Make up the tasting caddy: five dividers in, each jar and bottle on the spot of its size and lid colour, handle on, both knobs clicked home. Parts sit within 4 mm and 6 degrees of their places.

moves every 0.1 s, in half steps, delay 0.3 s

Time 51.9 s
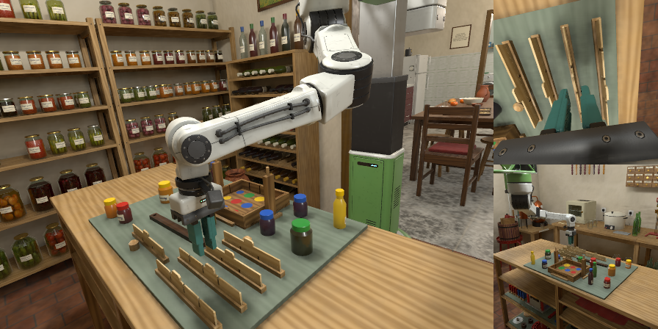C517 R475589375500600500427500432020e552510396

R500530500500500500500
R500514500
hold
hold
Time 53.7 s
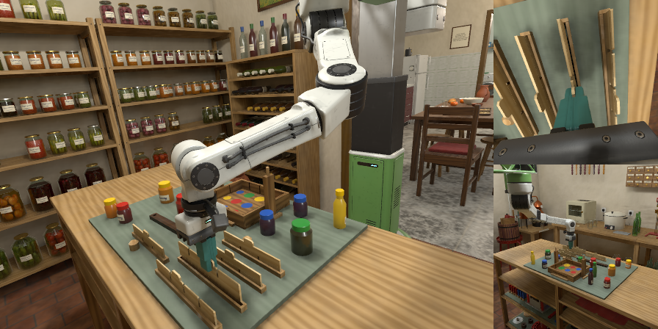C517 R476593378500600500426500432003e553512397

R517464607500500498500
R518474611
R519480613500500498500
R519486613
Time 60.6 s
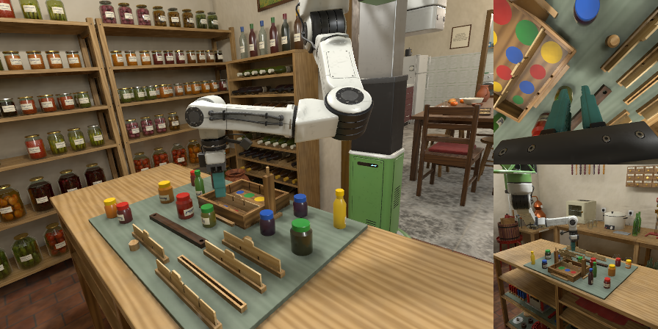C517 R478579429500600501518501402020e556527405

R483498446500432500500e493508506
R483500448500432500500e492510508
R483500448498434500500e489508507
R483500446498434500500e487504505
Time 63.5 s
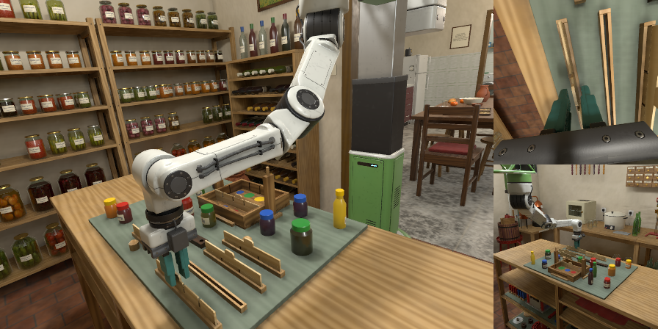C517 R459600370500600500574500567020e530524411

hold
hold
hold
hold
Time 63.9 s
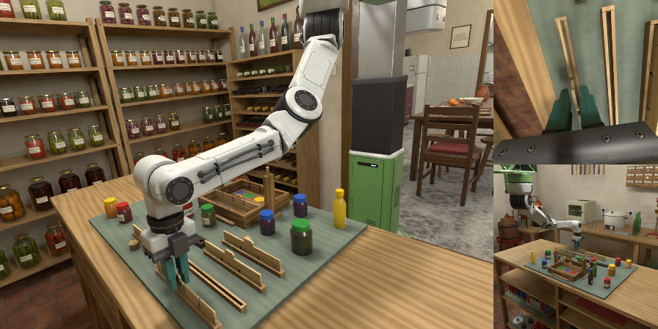C517 R459601370500600499574501567009e530524411

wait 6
R500496500
R500480500
R500456502
R505426511500502500500e530492480
R510404522500504500500
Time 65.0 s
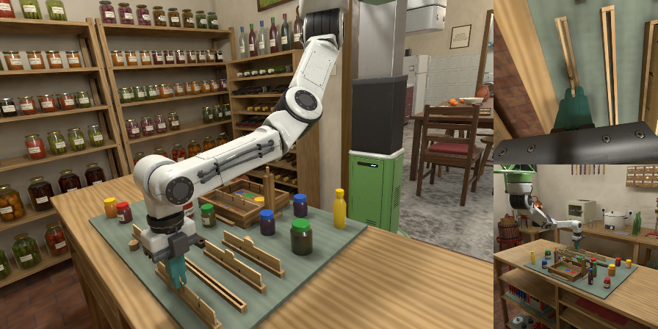C517 R459600371500600499574501567003e531524411

R516398539501516498500
R521402555501530498500
R529414569500544498500
R533426578500556498500e544498485
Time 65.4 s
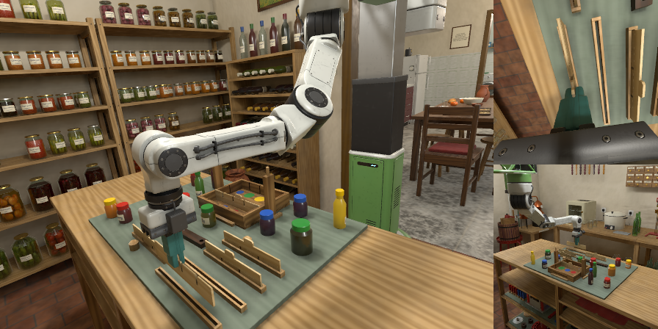C517 R460584374499600499576501565003e538523407

R532440583501566498500e543478475
R532452581501570498500e539456464
R531464577501572498500e536440461
R530472573501572498500e528434462
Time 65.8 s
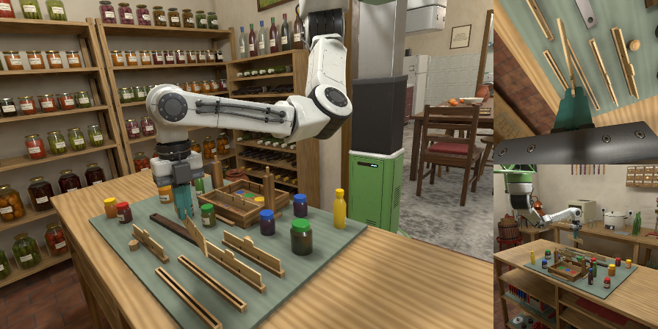C517 R466567389500600498593501536003e548522404

R527478570501572498500e521450474
R527482568501570498500e513474487
R526482566501570498500e508484492
R526484564501572498500e504486493
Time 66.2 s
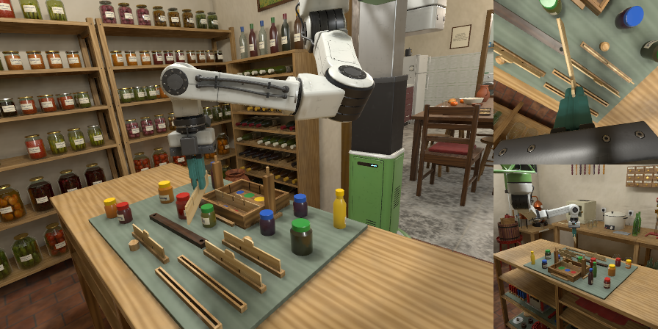C517 R473559404500600498599500484003e554511396

R525486562501572498500e502482493
R523488560501570498500e497460486
R523490562501570498500e492454485
R525492562501570498500
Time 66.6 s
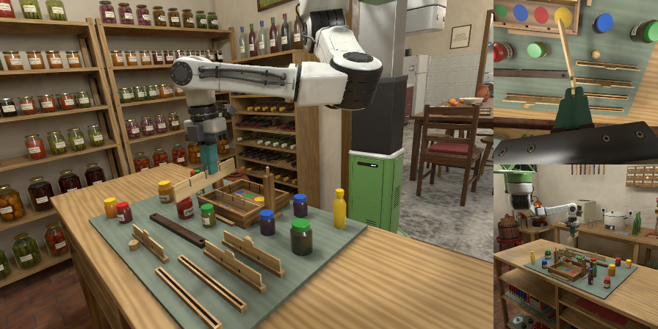C517 R478556418500600498578499437003e556507395

R526492564501570498500
R526494564501570498500
R524494566501570498500
R527494568501570498500e473484500
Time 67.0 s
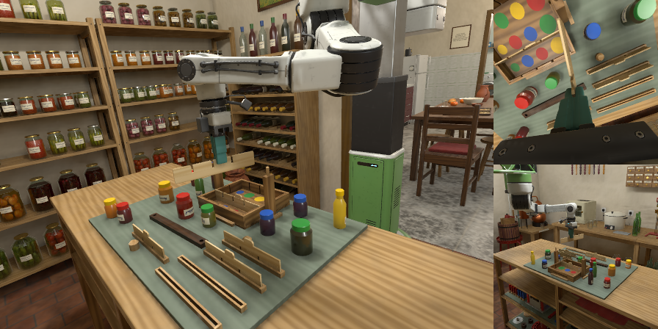C517 R483554431501600498536498407003e554501393

R527496572501570498500e467484502
R530498575501570498500e460488505
R532500583501570498500
R534504589501568498500
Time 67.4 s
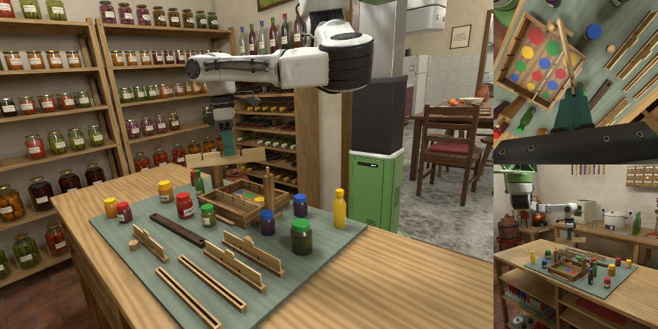C517 R489553445502600498484498401003e549498393

R533526587501560498500
R531554577501546498500
R521582555500526498500
R511600530
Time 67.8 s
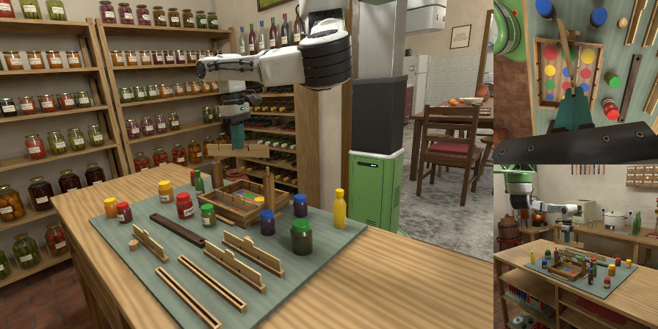C517 R496554463502600497438499421003e537499396

R505606513e510550516
R503600503e524552515
R500576500e526546512
R500550500
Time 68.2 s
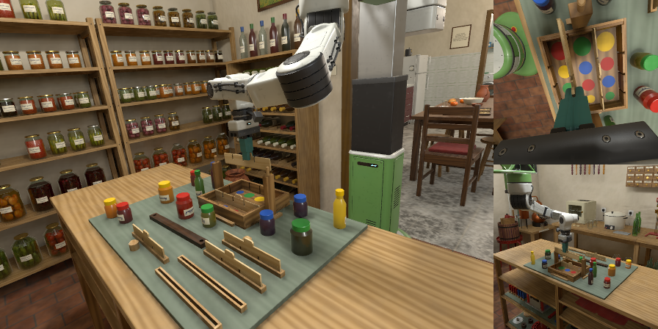C517 R500573473503600497426500433003e534510401

R500524498
hold
R500498500
hold
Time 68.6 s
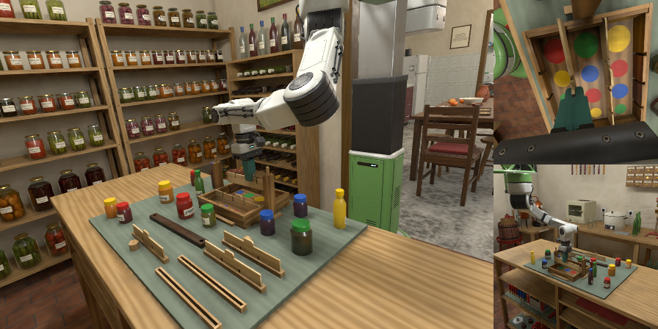C517 R500587473503600497426500433003e538517404

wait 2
R500500500
R500504500
R500506500
R500508500
R500510500
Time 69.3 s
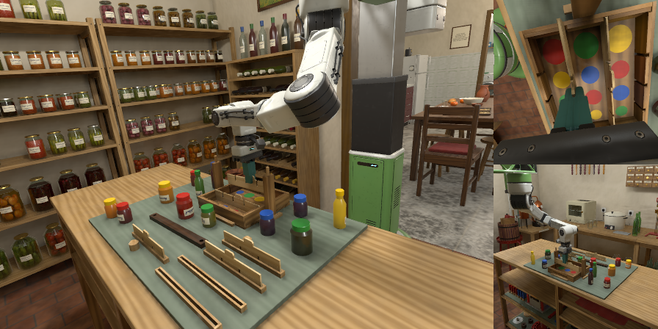C517 R500588473503600497426500432003e538517404

R500510502
R500508502
R500508502502500501500
R500508500505502503500
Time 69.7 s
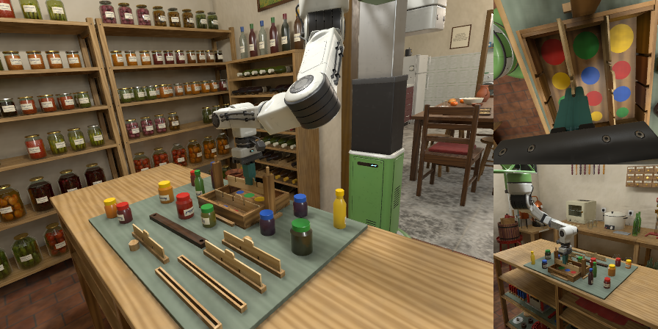C517 R500590473503600497426500432003e538518404

R500508500505502503500
R502510500503500503500
R502512500
R502510500
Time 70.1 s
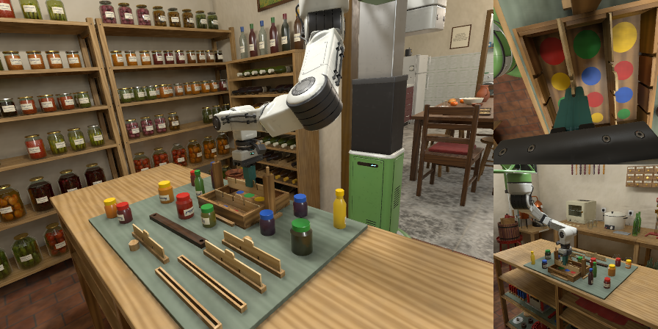C517 R500591473502600499426501433003e540519403

R500510500
R500510500
R500512500
R500512500
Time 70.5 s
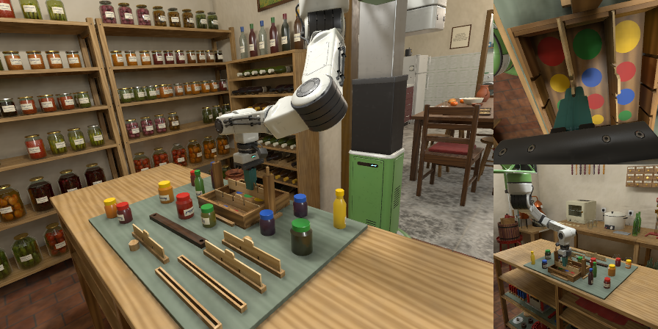C517 R500594473500600500426500432003e541520404

R500510500
R500510500
R500510500
R500510500
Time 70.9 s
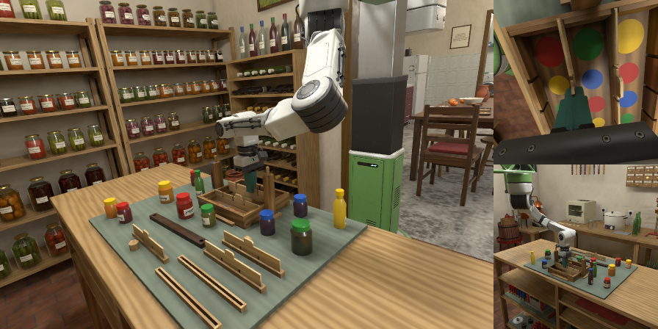C517 R500596473500600500426500432003e542521404

R500508500
R500504500500500502512
R500502500
hold
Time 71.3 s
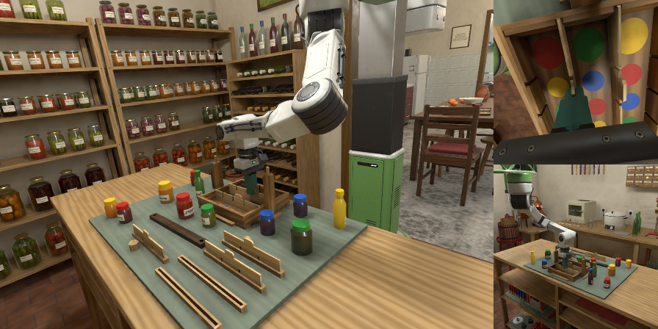C517 R500599473501600500426500432003e542521405

hold
hold
hold
hold
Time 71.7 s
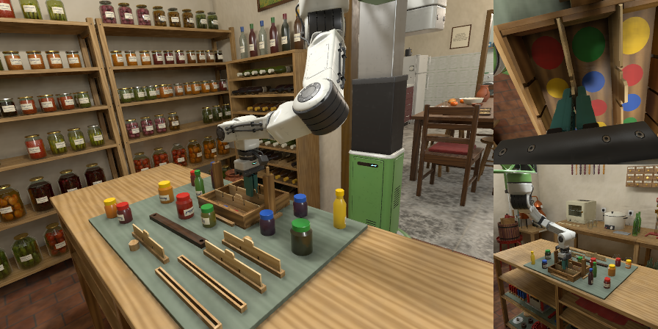C517 R500599473500600500426500432015e542522405

hold
R500482500
R500462500
R501442496
R501434485501500498505
R498438457
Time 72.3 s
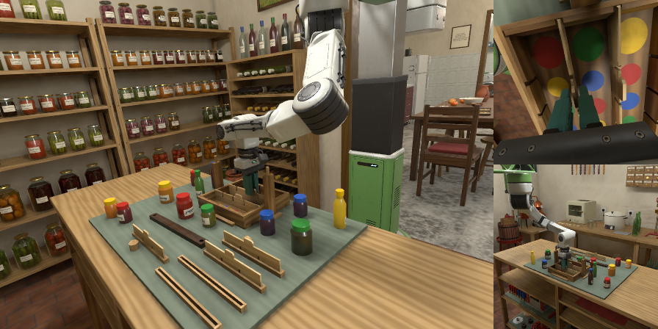C517 R499595473499600500426500433015e542520404

R495452429500500500500
R496468408
R497480400
R494488397
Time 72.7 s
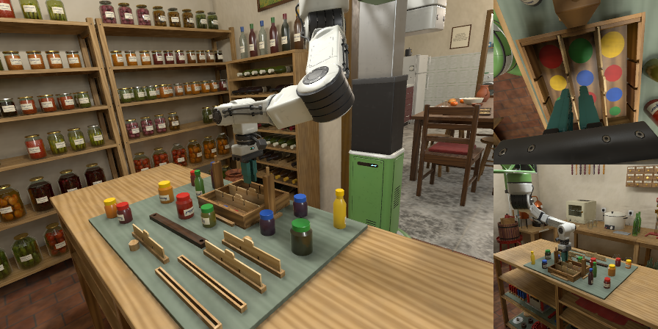C517 R499583465500600500426500433015e547511398

R494494397
R496496396
R495498394
R493502395e537472493
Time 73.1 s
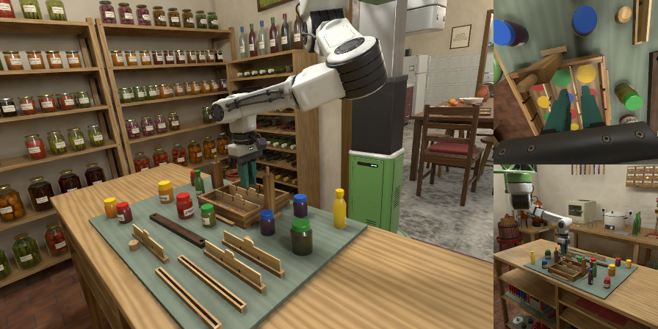C517 R498580443500600501426500433020e560501392

R494506397e530476495
R496508396
R496512398
R496522408
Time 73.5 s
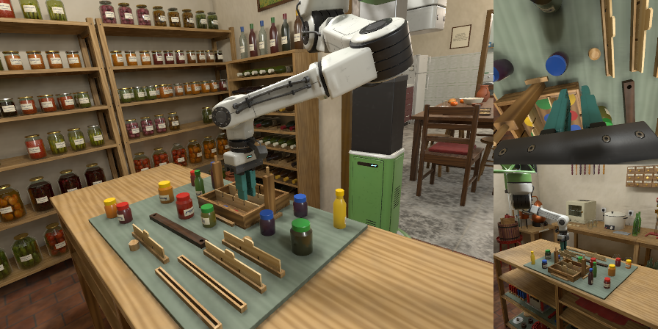C517 R497580421500600501426501433020e569495391

R496530423
R496532450
R498528474
R500518490
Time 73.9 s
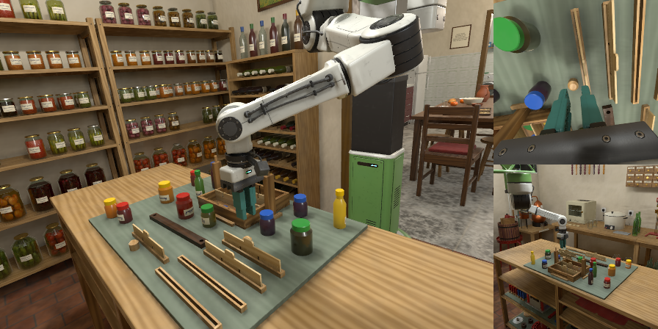C517 R496585401500600501426501433020e572496391

hold
hold
R500498502
hold
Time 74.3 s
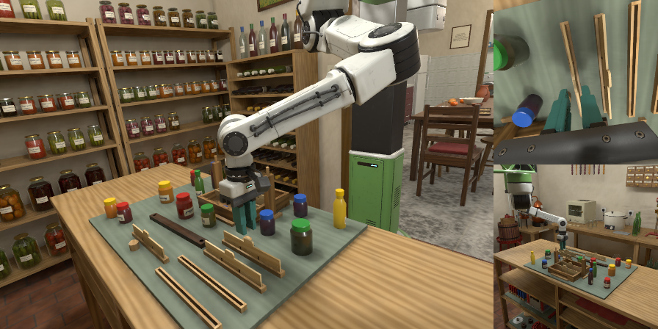C517 R496589397500600500426500433020e572498392

hold
hold
R499498502
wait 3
R500512500
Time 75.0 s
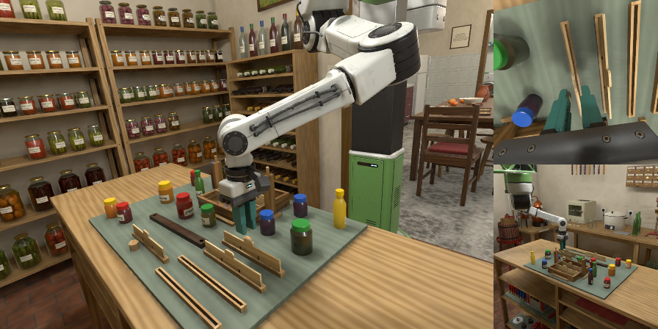C517 R496589398500600500426500432020e572498392

R500528500
R500542500e489520505
R500548500
R500542500
R500530500498500500480
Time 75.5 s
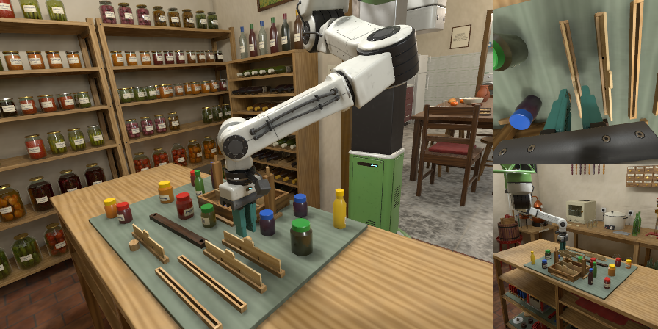C517 R496593397500600500426500432020e570501392

R500516502
hold
hold
hold
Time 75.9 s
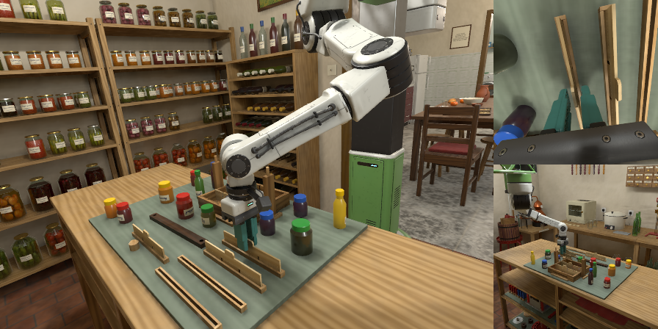C517 R495601398500600500426500432020e569505393

hold
hold
hold
hold
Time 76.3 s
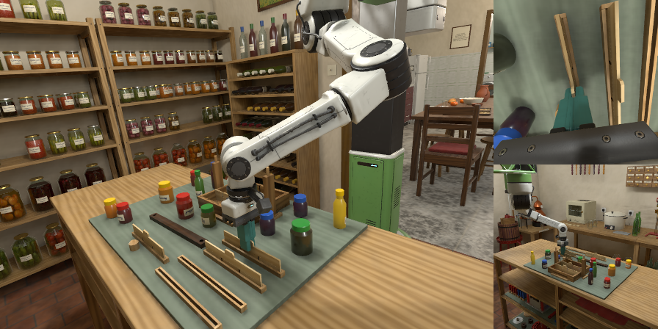C517 R496601398500600500426500432003e569505394

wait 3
R500496500
R500480500
R498460500
R486438512500498500500
R469426526502494500500e478458487
R449430543501484498500
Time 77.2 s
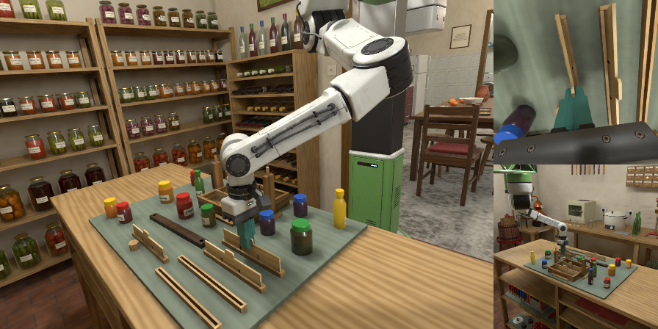C517 R495597398500600499426500433003e570503393

R436444559501472498500
R431460574501458498500
R435472581500446500500
R448484582500438500500e437512511
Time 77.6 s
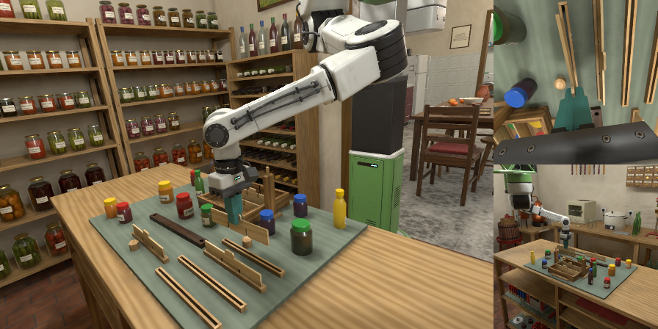C517 R486583406501600500435501424003e562497391

R463488579500434498500
R481490575501434498500
R493494576501434498500
R510498574500432498500
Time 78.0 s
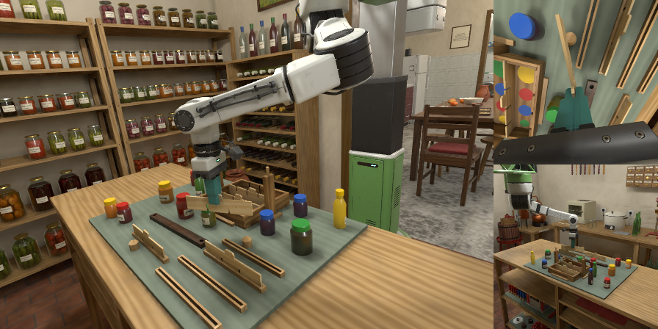C517 R475578423502600501472501404003e548499393

R522498575500432498500e493526512
R539500575500432498500e504528509
R554502578501434498500
R570506576501442498500
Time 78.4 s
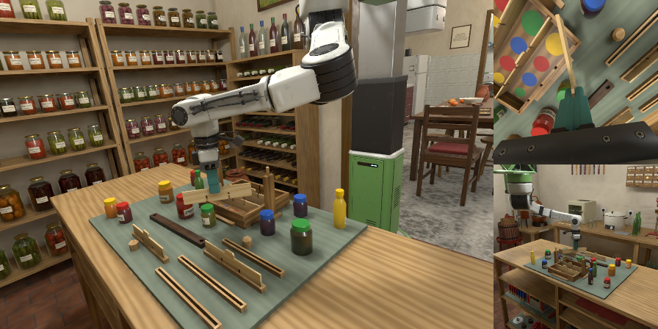C517 R476578439502600502521501402003e544505396

R577510570500452498500
R574522560500466498500e532538513
R565532548501478498500e530532513
R541536527501488498500
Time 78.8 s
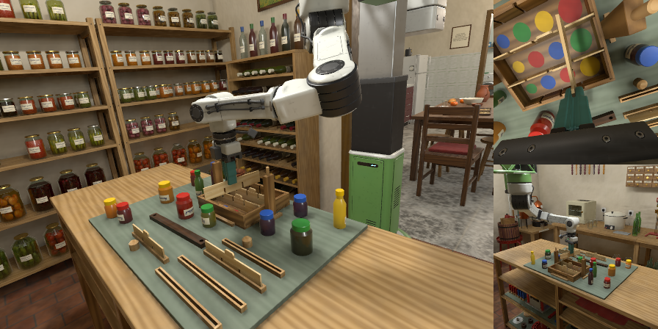C517 R489579454502600503559501420003e550514399

R517534510
R503522503
hold
hold
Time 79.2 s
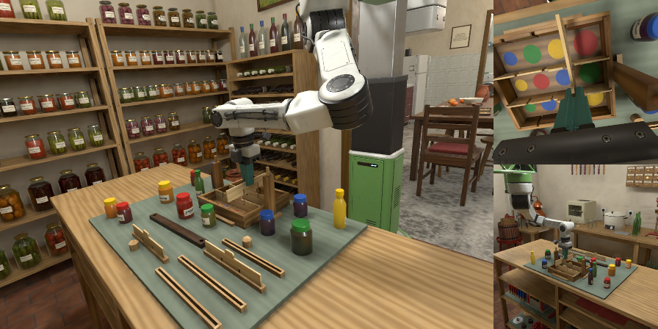C517 R498586461503600503568500426003e555520401

hold
R500502498
R499506496498500500500
R500510498
R500510500
R500508500
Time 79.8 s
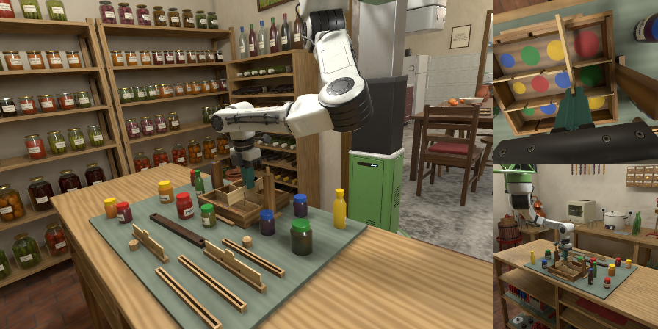C517 R498588461503600503568500426003e555520401

R498508499
R498508499
R500508500498500500500
R500508500497500503500
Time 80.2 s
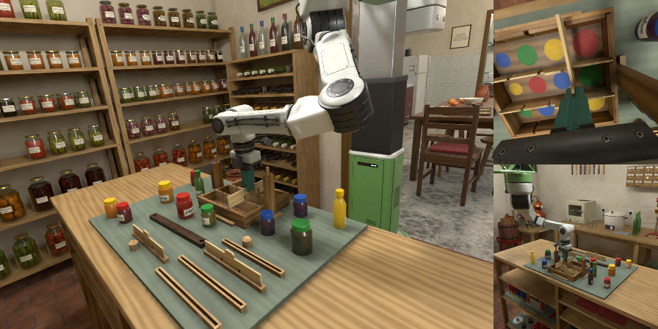C517 R498590461503600503568500426003e555521402

R500508502497500503500
R500510502497500503500
R500512502497502503500
R500510502
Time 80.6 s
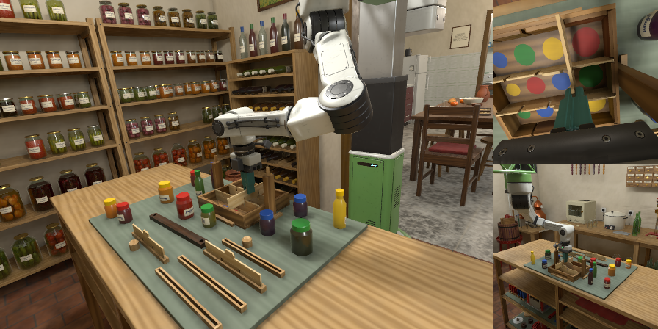C517 R498592461502600501568500426003e555522402

R502510500
R502512500
R500512500500500500500
R500510500
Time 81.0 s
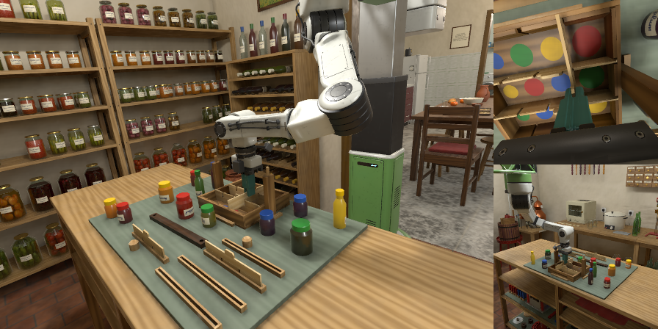C517 R498594461500600499567499426003e555523403

R500510500
R500510500
R500510500
R500510500
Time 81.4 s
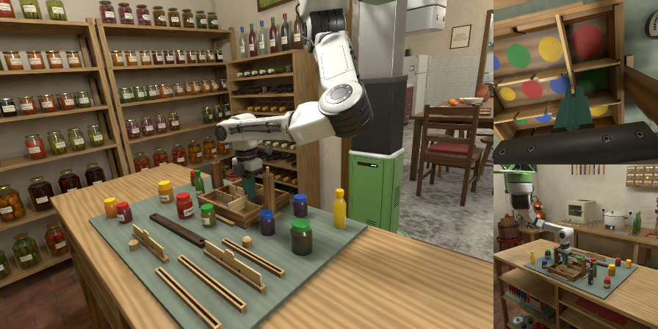C517 R498597461500600500567499426003e556524403

R500508500
R500506500500500500512
hold
hold
